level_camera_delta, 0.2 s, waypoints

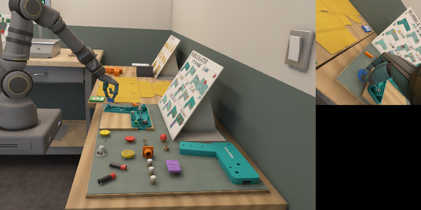R -191 386 1287, 0 100 0, 99 0 12, 1, tips 13 28 104, 14 48 106, 6 37 57. Base. Camera 442, 2 30 95, 100 -5 0

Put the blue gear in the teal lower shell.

R556489445499500500499t500504498i501496499m500500501 B500500500
